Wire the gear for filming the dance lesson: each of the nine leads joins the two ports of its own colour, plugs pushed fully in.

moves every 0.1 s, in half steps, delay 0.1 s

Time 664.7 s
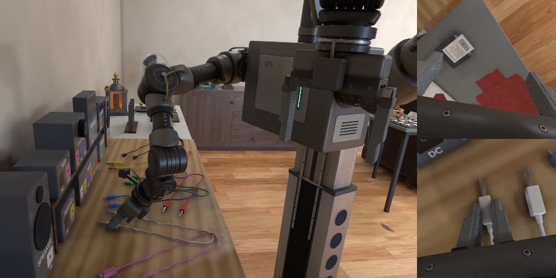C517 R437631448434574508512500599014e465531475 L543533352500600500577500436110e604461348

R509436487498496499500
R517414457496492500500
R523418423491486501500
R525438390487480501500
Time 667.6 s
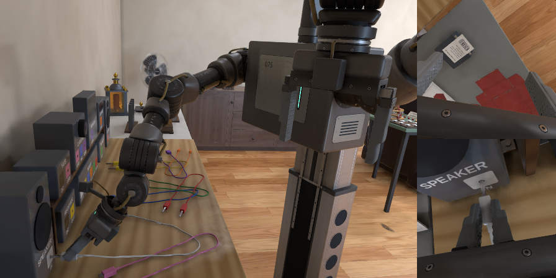C517 R426623402435572476484517597014e471538471 L543532352500600500577500436110e604461348

R477500498
R470500495
R465502495
R464502495
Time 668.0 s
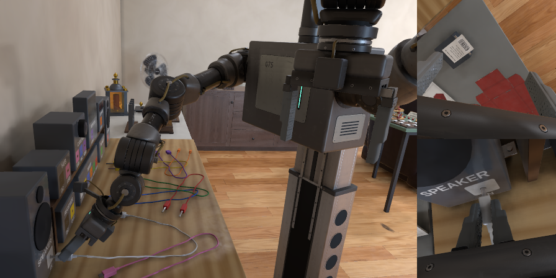C517 R422623401436573477484517597014e472539470 L544532352500600500577500436110e604461348

R457502494e509518499
R457502494e506516500
Re501510503
hold
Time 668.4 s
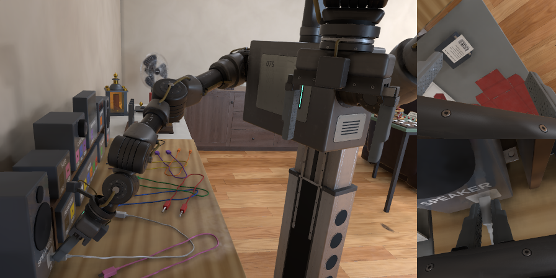C517 R420623401437574477484517597014e473541470 L544532353500600500577500436110e604461348

hold
hold
hold
R462502494
R449500493
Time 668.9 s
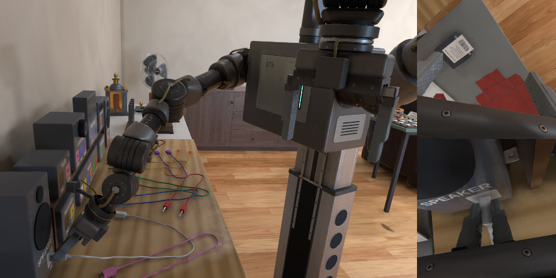C517 R420623401437574477484517597014e473541470 L544532353500600500577500436110e604461348

R447500492
R451502494
R472502496
R494502500
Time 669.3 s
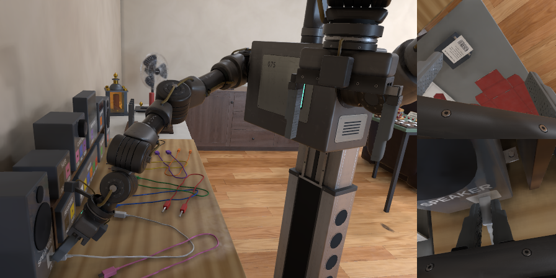C517 R420623401438575478484516597014e474541470 L545532353500600500577500436110e604461348

R502502501
R506502502
hold
hold
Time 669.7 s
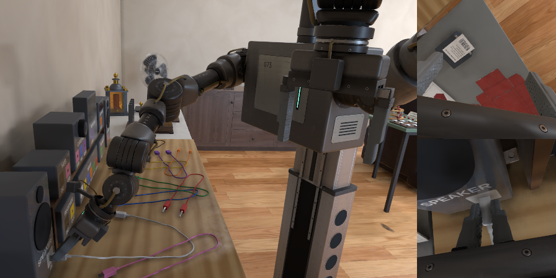C517 R420623401436573476484518597014e471540471 L543533352500600500577500436110e604461348

hold
hold
R506502500499500502511
hold
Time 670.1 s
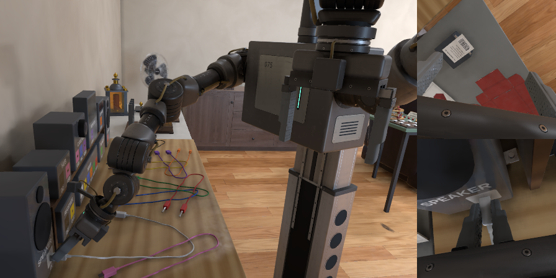C517 R420623401436573476484518597014e471540471 L543533352500600500577500436110e604461348

hold
hold
R506494502
R522476509
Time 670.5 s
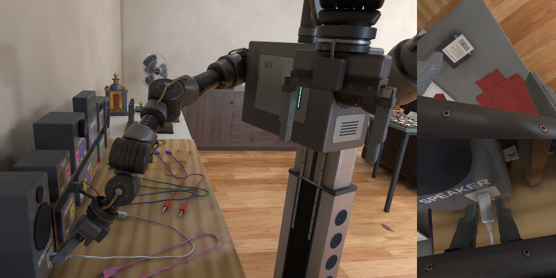C517 R421623401436573476484518597025e471540472 L543532352500600500577500436110e604461348

R543456521502498501500
R549448551502492501500
R540452584502488501503
R527462613502484501500e420448598
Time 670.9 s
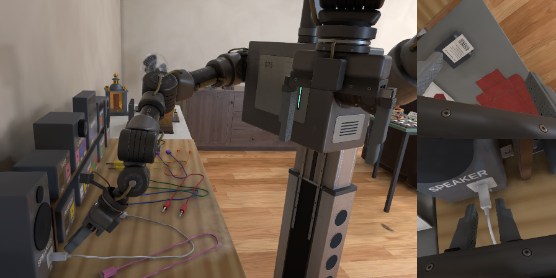C517 R428616407436572475481517597025e461532481 L543533352500600501577500436110e604461348

R518470627504482500500
R510480635504480500500
R506486635504478500500
R502490638504478500500
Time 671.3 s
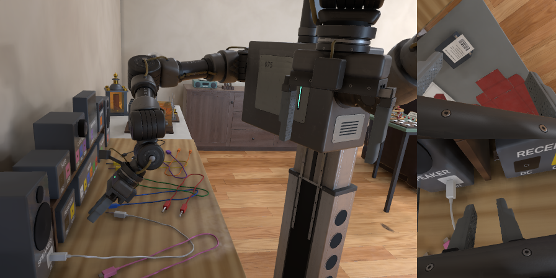C517 R432610431439573468469515594028e447524503 L543533352500600500577500436110e604461348

R501490637504478500500
R500494639504478501500e466474661
R499496637504478501500e483488678
R497498636504478501500e503514705
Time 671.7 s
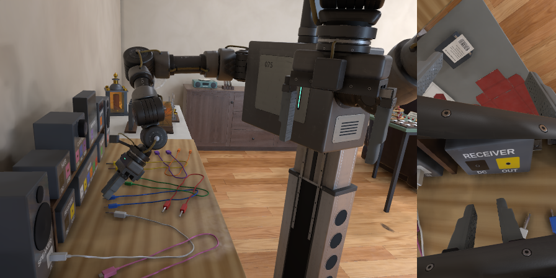C517 R432608457444573461455512588028e440520534 L543533352500600500577500436110e604461348

R494498637504478501500
R494500637502478501500e548524716
R494498637502478501500e571522705
R493500635503478503500
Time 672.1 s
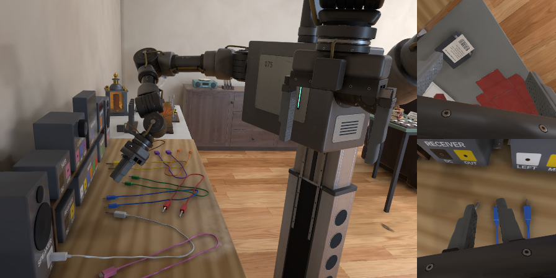C517 R431608484449574455443510582028e448524574 L543533352500600500577500436110e604461348

R491500634503476503500
R493502635503476503500
R491504634503476503500
R491506636503478503500
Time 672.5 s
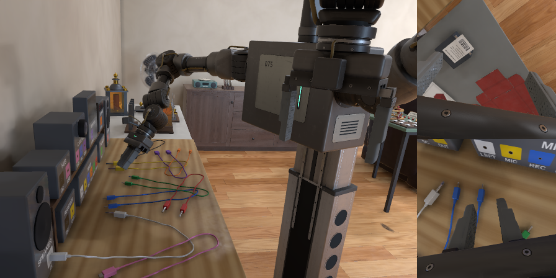C517 R429608510455574450431508572028e467523603 L543532352500600500577500436110e604461348

R491508636503478503500
R491508636501478503500
R491510634502478501500
R489512633504478501500
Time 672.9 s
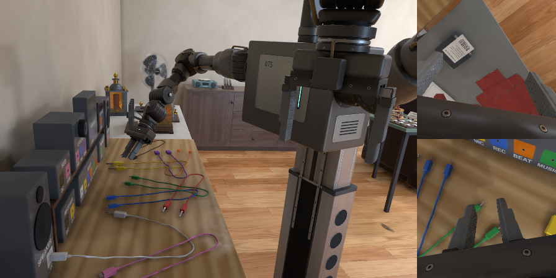C517 R427610536462574444421505561028e484521618 L543532352500600500577500436110e604461348

R489514633503478503500e553496529
R489516635503478503500e541500522
R489518635501478503500e527500513
R488520631501478503500e506500502
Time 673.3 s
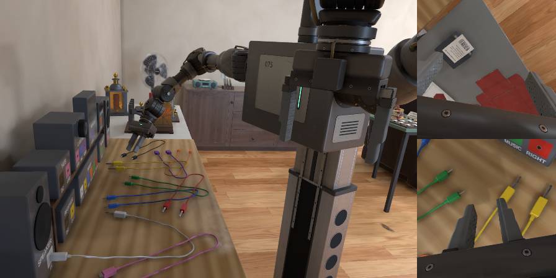C517 R425613562469574441413502549028e493520622 L543533352500600500577500436110e604461348

R490526625501480503500
R490532603501484503500
R493538579502486501500
R495528545
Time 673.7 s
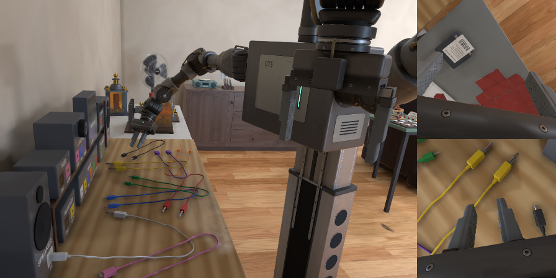C517 R423618585475574437407501537028e489521620 L543532352500600500577500436110e604461348

R499514519502496501500
hold
hold
hold
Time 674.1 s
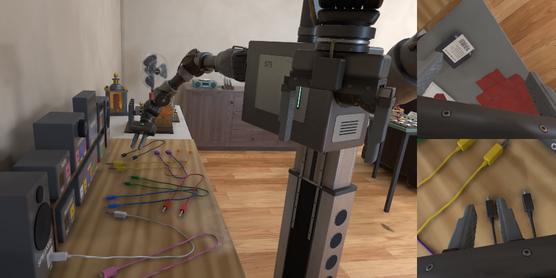C517 R423621589477574437406500534028e487521619 L543532352500600500577500436110e604461348

R496516494500504500500
R493532491500506500500
R495542490
R498540493500504500500e474522479
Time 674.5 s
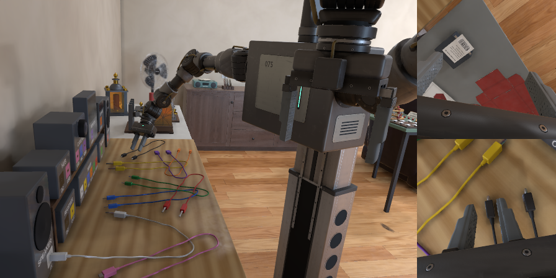C517 R422624588476574438407500537028e483523617 L543532352500600500577500436110e604461348

R500534496e481524482
R500528500e490522487
hold
R500506500
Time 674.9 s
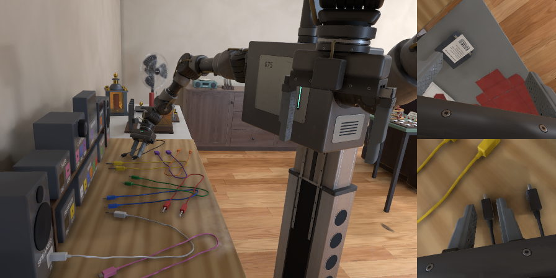C517 R422631587475574438407500538028e480527614 L543532352500600500577500436110e604461348

hold
R501500498500500500472
hold
hold
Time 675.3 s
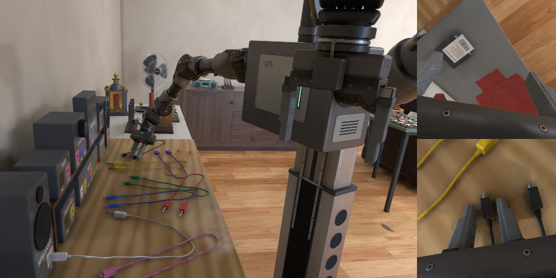C517 R422631587475574438407500538028e480527614 L543533352500600500577500436110e604461348

hold
hold
hold
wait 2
R502468488502500501500
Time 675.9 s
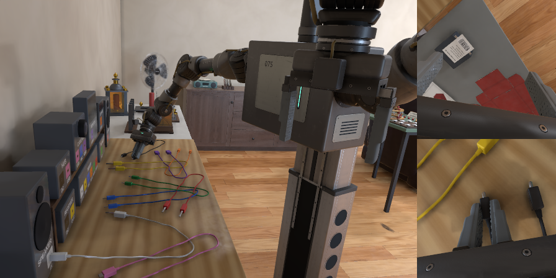C517 R422631587475574438407500538012e480527614 L543532352500600500577500436110e604461348

R509438471504498500500
R522416442508496497500
R534412417511494494500
R539412399514492492500
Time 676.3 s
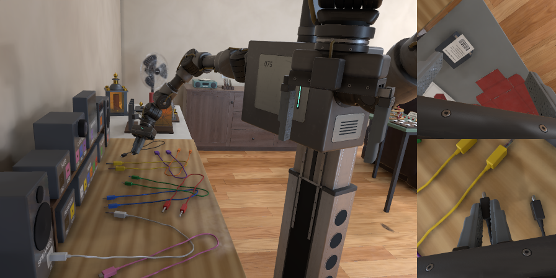C517 R424620580476577440407500537012e490518621 L543532352500600500577500436110e604461348

R538416397516492493500
R538418397516494493500
R538418395515494495500
R538420395515494495500
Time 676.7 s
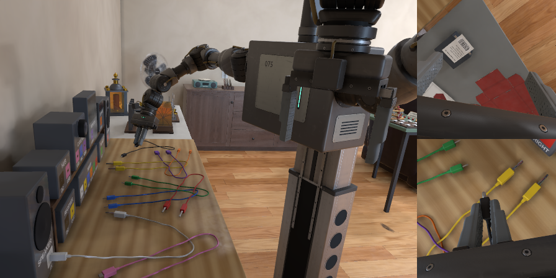C517 R431605562481583447406500533012e493515623 L543533352500600500577500436110e604461348

R539420393515494495500
R537422392514496492500
R534426391513496494500
R531432386513500494500
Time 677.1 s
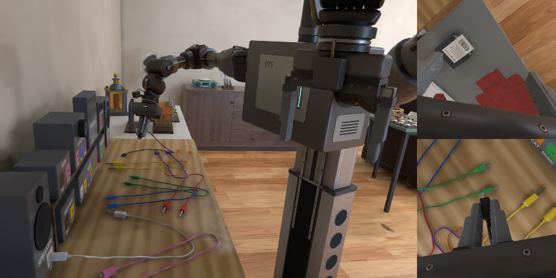C517 R440588540486589456405500530012e484516617 L543532352500600500577500436110e604461348

R532438379510504495500e389502414 Le500502500
R527450373508510497500e383492397
R523460369505514498500e385478376 Le498498499
R516478363503522499500e391462361
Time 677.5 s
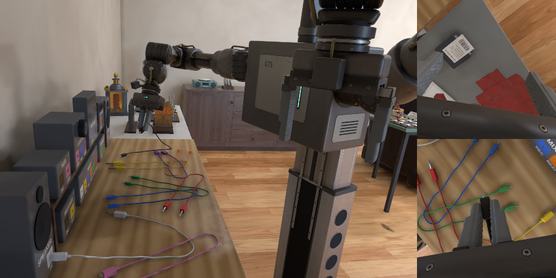C517 R445577517486592462406500533012e462515599 L543532352500600500577500436110e604461348

R509494360500530500500e402444349
R499514363495538502500e419450342
R494532367492544505500e434466333
R486554375488550508500e446500334
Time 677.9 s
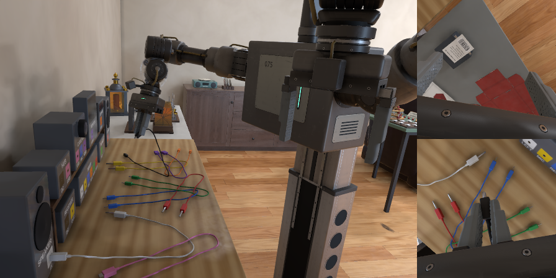C517 R446577490478591465415499552012e446506568 L543533352500600500577500436110e604461348

R478568380485552511500e461510322
R474580389484554513500e477520320
R470584394485556516500e495514307
R469586398487556517500e512532303
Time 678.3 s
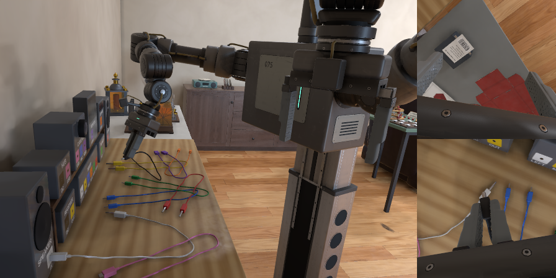C517 R442590467460586468437499578012e441508533 L543532352500600500577500436110e604461348

R468588400488554519500e532538300
R465588403491552518500e549554317
R456588408493550519500 Le502498501
R443586426495538513500
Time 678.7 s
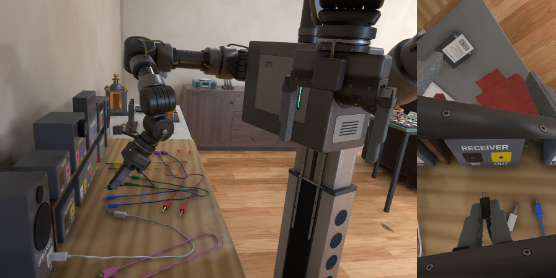C517 R435606447441578480468500595012e449518498 L543533352500600500577500436110e604462348

R430580447496526509500e532584450
R430570475
R442554490
R464532499
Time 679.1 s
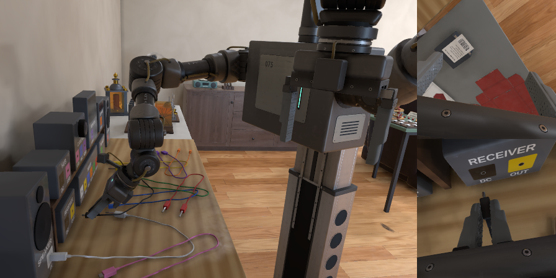C517 R423620437434574489483500599012e453530491 L543533352500600500577500436110e604461348

R486516503
hold
hold
hold
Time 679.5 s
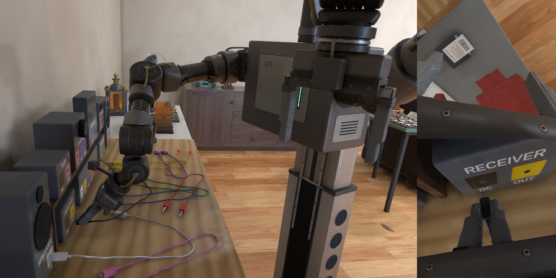C517 R420623437434574489483500599012e453531492 L543533352500600500577500436110e604461348

hold
hold
R499502502
hold
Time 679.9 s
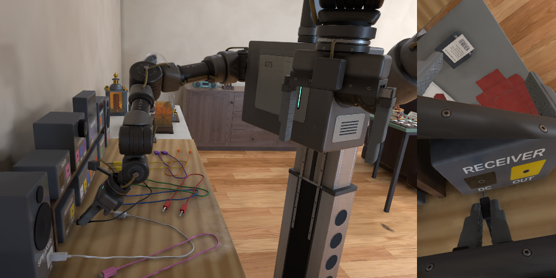C517 R420623438434574489483500599012e453531492 L543533352500600500577500436110e604461348

hold
hold
R492500499
R484502498499502502500
R484502498
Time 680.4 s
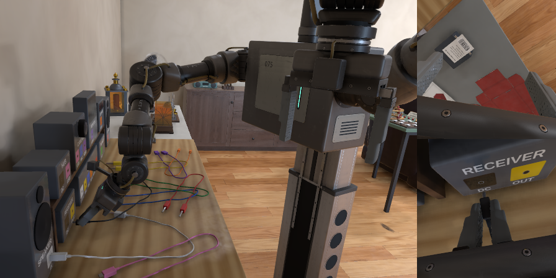C517 R418623438434574489483500599012e453531492 L543532352500600500577500436110e604461348

hold
hold
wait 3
R501498498
hold
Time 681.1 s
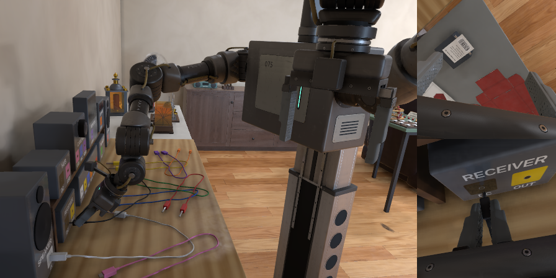C517 R417623437433574489484500599012e453532492 L543532352500600500577500436110e604461348

hold
hold
R496498500
R488498498
R484498498
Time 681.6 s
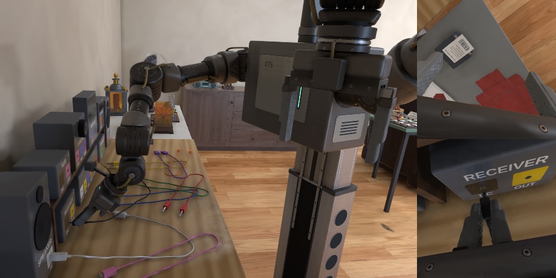C517 R417623437433574489484500599012e453531492 L543533352500600500577500436110e604461348

R485500499
R490500498500498500500
hold
hold
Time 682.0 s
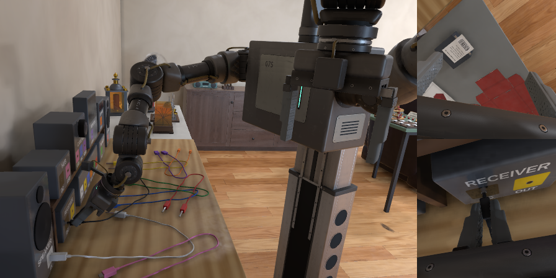C517 R415623437434574489483500599012e453531492 L544532352500600500577500436110e604461348

hold
R498500499
R506502502
R508504501
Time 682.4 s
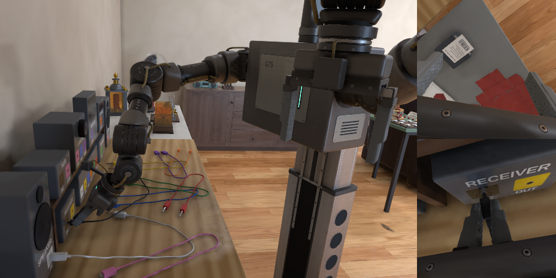C517 R415623437434574489483500599012e453531492 L543532352500600500577500436110e604461348

R508506501
R502504501
R494502500
R488500498
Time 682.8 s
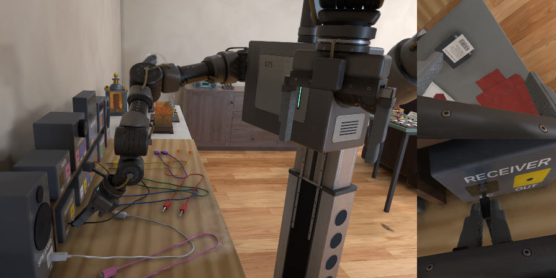C517 R416624437434574489483500599012e453532492 L543532352500600500577500436110e604461348

R485500499
R484500498
hold
hold
